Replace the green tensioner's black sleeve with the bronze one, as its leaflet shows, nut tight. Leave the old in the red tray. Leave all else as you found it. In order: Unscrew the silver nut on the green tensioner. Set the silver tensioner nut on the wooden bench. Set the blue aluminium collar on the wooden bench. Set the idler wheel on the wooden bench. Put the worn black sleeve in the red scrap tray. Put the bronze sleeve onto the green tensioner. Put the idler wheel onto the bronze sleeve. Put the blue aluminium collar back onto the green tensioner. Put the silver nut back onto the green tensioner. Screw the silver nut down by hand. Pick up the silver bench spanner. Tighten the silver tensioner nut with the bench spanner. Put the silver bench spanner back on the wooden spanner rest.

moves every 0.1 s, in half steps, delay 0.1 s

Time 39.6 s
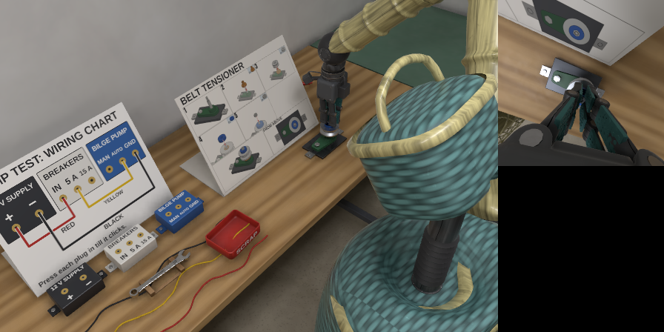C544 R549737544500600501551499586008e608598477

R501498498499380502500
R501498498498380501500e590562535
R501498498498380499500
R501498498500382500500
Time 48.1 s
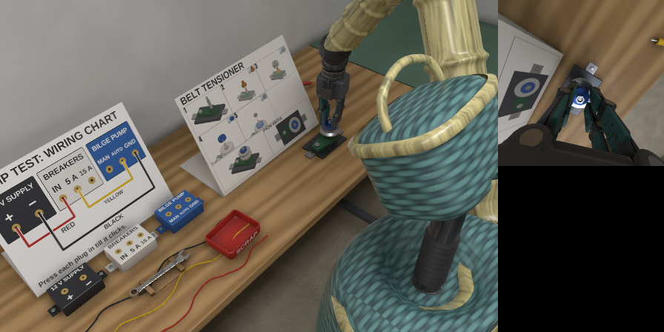C544 R549736544500600500581500442024e577591466

R501498498500604500500
R502500499500584500476
R500500500500554500500
R498500499500524500500
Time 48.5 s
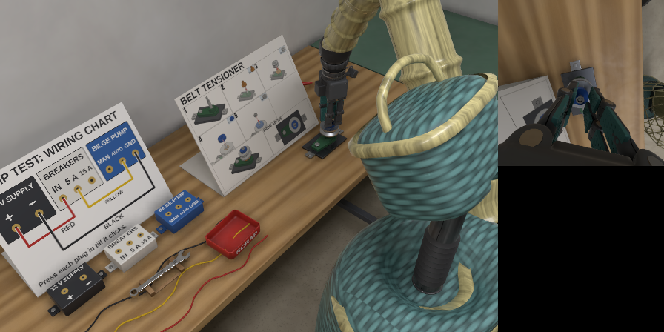C544 R549736544500600500524500403014e559592461

R501498498500508500500
hold
hold
hold
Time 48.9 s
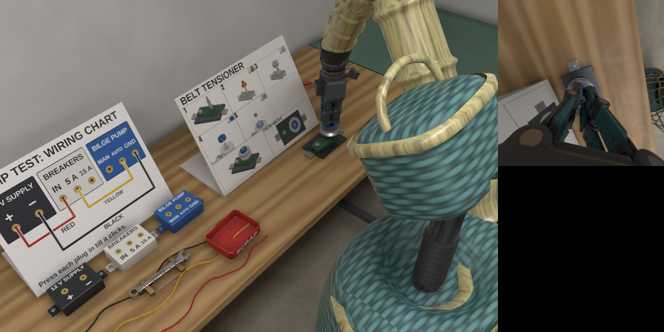C544 R549736544500600500517500401008e557592460

R501498498500490500500
R501498498500448500500
R501498498500404500500
R501498498500384500500
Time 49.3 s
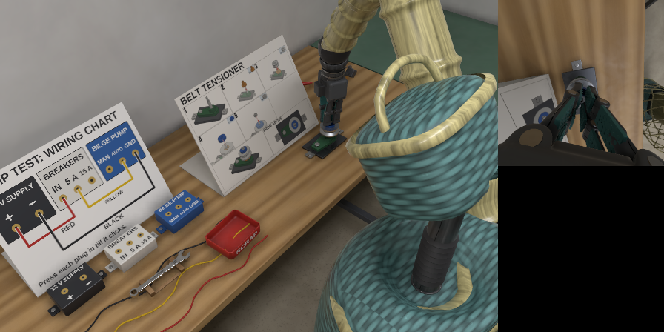C544 R549736544500600500542500409008e560592461

R501498498500380500500e605496533
R501498498499378502500
R501498498498378501500
R501498498498378501500
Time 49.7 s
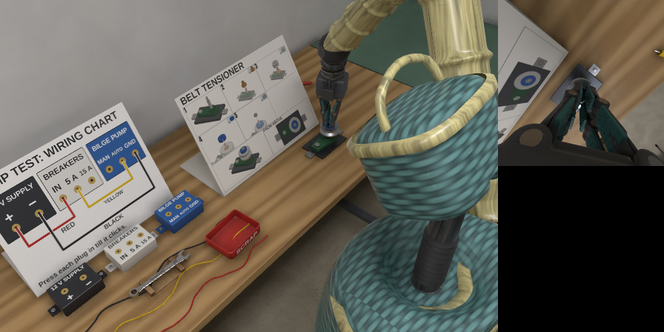C544 R549736544500600500597500475008e580591468

R501498498499380502500
R501498498499380502500
R501498498499380502500e604536537
R501498498498380501500
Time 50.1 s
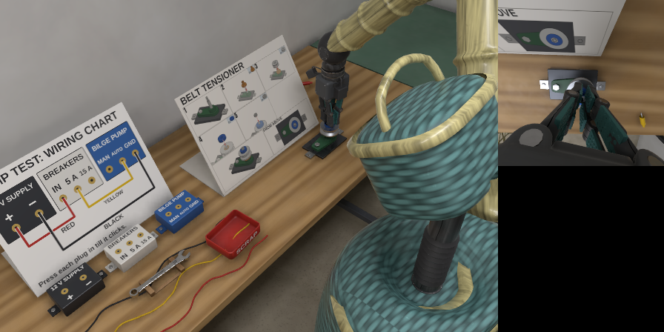C544 R549736544500600500580499560008e601595475

R501498498498380501500
R501498498499380502500e594554536
R501498498499380502500
R501498498500380500500e582560534
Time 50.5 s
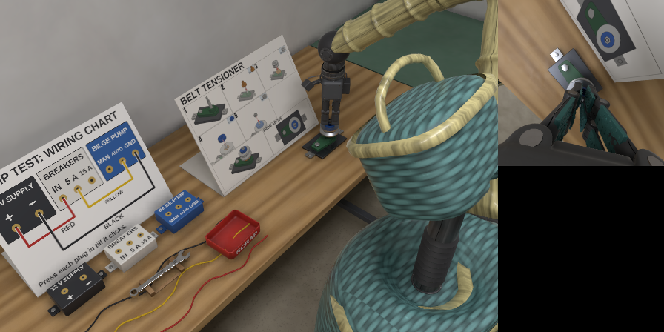C544 R549736544500600500503500600008e621604482

R501498498500380500500
R501498498499382502500
R501498498498386501500
R501498498498400499500e546554520
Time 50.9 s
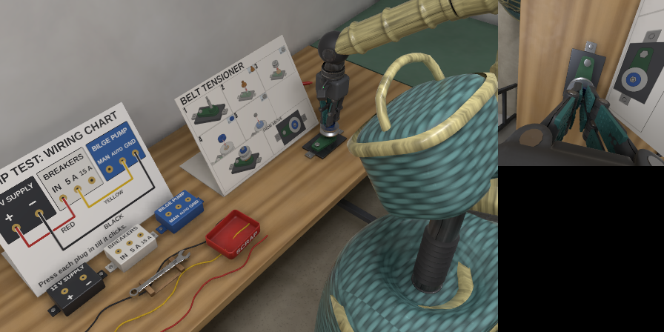C544 R549736544500600501424500565008e636616488

R501498498500420500516
R501498498499454502500
hold
R498500499500502500500
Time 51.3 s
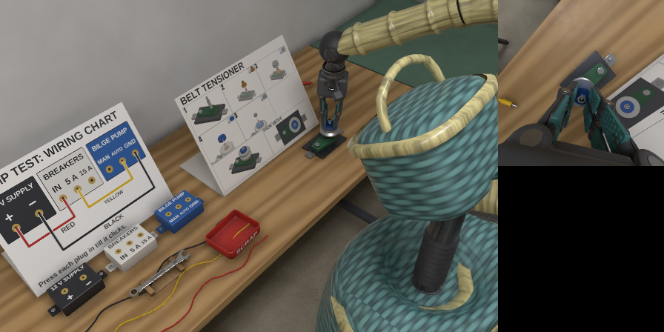C544 R549736544500600500403500523024e643625491

R496500499500508500500
R499500498500544500500
R501500498500586500500e467460486
R499498498500610500500
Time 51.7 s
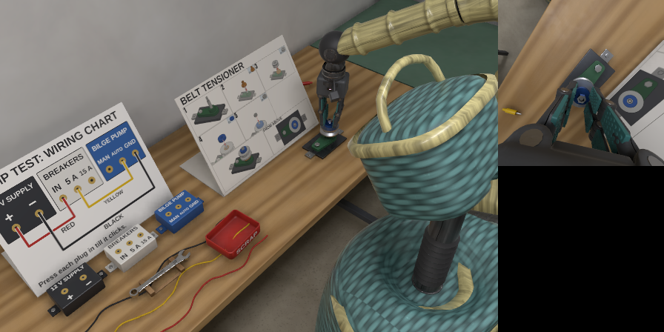C544 R549736544500600500410500544024e642623491

R498498499500616500500e446446478
R498498499500616500500
R501498498500618500500e433444472
R501498498499620498500
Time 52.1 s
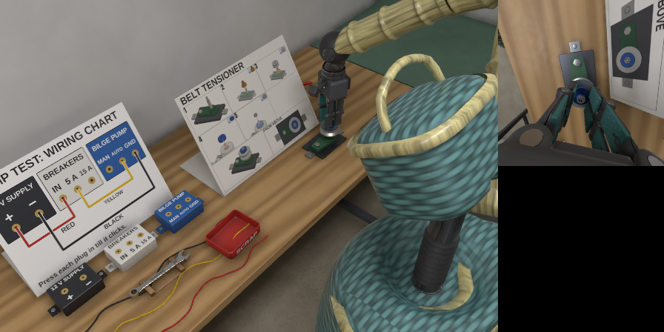C544 R549736545500600500474500597024e631612486

R499498498499620498500e422448469
R498498499500620500500
R500498500500620500500
R500498500501620498500
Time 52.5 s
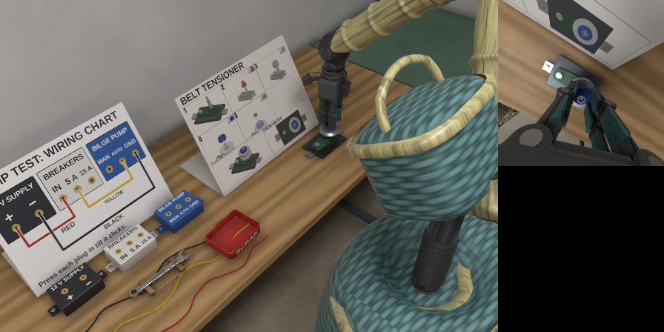C544 R549736544500600500560500580024e614601479

R501500498501620498500e406466466
R499500498500618500500
R500498500500620500500
R500498500501620498500
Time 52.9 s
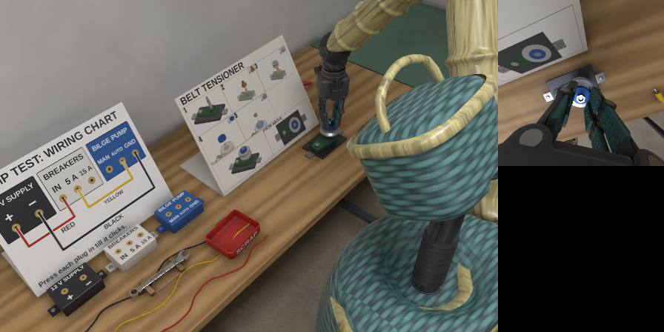C544 R549736544500600500600500503024e594593472

R498498499501618498500e405490468
R498498499500618500500
R500500500500618500500
R500502500500604500500
